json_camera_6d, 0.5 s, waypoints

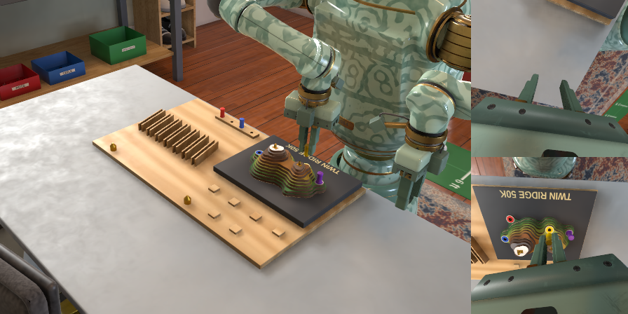R 162 -22 1189, -3 83 56, 86 30 -41, 11. L 326 74 998, -3 83 56, 66 -41 63, 44. Base. Camera 755, 3 -83 -56
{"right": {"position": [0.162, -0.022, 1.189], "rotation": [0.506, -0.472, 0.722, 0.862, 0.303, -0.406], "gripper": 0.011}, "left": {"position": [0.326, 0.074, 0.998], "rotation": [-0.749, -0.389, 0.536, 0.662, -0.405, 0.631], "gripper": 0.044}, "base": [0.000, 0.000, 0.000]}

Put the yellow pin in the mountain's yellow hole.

{"right": {"position": [0.162, -0.009, 1.198], "rotation": [0.506, -0.472, 0.722, 0.859, 0.354, -0.370], "gripper": 0.000}, "left": {"position": [0.326, 0.074, 0.998], "rotation": [-0.749, -0.389, 0.536, 0.662, -0.405, 0.631], "gripper": 0.044}, "base": [0.000, 0.000, 0.000]}
